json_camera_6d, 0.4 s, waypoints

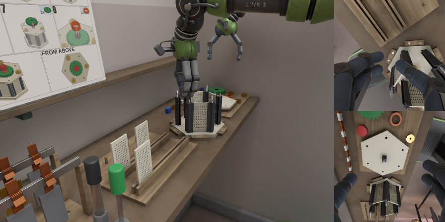R 236 -226 965, -5 98 17, 94 10 -32, 100, tips 0 -59 145, 12 58 147, -12 57 146. L 51 -58 655, 3 96 28, -32 -25 91, 17, tips 0 18 145, 12 -17 146, -12 -17 147. Base. Camera 351, -3 -93 -36
{"right": {"position": [0.236, -0.226, 0.965], "rotation": [0.331, -0.144, 0.933, 0.943, 0.098, -0.319], "gripper": 0.100, "thumb": [0.000, -0.059, 0.145], "index": [0.012, 0.058, 0.147], "middle": [-0.012, 0.057, 0.146]}, "left": {"position": [0.051, -0.058, 0.655], "rotation": [-0.947, 0.119, -0.299, -0.320, -0.253, 0.913], "gripper": 0.017, "thumb": [0.000, 0.018, 0.145], "index": [0.012, -0.017, 0.146], "middle": [-0.012, -0.017, 0.147]}, "base": [0.000, 0.000, 0.000]}

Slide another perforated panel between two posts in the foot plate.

{"right": {"position": [0.236, -0.226, 0.966], "rotation": [0.331, -0.144, 0.933, 0.943, 0.097, -0.319], "gripper": 0.100, "thumb": [0.000, -0.058, 0.145], "index": [0.012, 0.058, 0.146], "middle": [-0.012, 0.058, 0.146]}, "left": {"position": [-0.049, -0.017, 0.585], "rotation": [-0.614, 0.236, -0.753, -0.787, -0.103, 0.609], "gripper": 0.017, "thumb": [0.000, 0.017, 0.145], "index": [0.012, -0.017, 0.146], "middle": [-0.012, -0.017, 0.147]}, "base": [0.000, 0.000, 0.000]}
